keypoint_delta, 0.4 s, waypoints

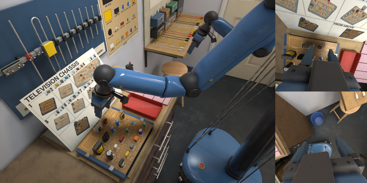R 346 590 1018, -23 96 19, 64 0 77, 94. L -180 571 485, -23 97 12, 47 0 88, 51. Base. Camera 707, -3 69 72, 100 4 0

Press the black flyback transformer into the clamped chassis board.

R500500500 L562500636500500500500501500 B500500500
